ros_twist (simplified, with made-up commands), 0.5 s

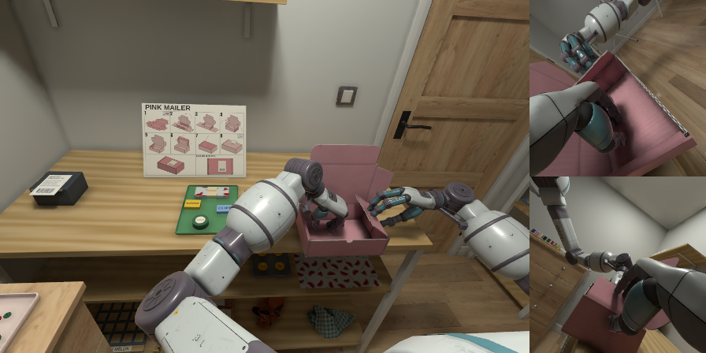R 679 -100 95, -1 77 -64, -2 64 77, 50, tips 22 22 153, 30 93 155, 5 93 154. L 706 60 26, 18 3 -98, 0 100 3, 23, tips 21 -36 153, 30 -80 155, 5 -81 155. Base. Camera 89 338 649, 82 -9 -56, -7 -100 6

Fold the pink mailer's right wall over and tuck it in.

right_twist: {linear: {x: 0.000, y: 0.023, z: -0.024}, angular: {x: -0.72, y: -0.02, z: 0.00}}
right_gripper: {position: 0.046}
right_thumb: {thumb_x: 0.001, thumb_y: 0.008, thumb_z: -0.001}
right_index: {index_x: 0.000, index_y: -0.006, index_z: 0.000}
right_middle: {middle_x: 0.000, middle_y: -0.002, middle_z: 0.000}
left_twist: {linear: {x: 0.000, y: 0.000, z: 0.000}, angular: {x: 0.00, y: 0.00, z: 0.00}}
left_gripper: {position: 0.036}
left_thumb: {thumb_x: 0.000, thumb_y: 0.000, thumb_z: 0.000}
left_index: {index_x: 0.002, index_y: -0.002, index_z: -0.001}
left_middle: {middle_x: 0.000, middle_y: 0.000, middle_z: 0.000}
cmd_vel: {linear: {x: 0.000, y: 0.000}, angular: {z: 0.000}}
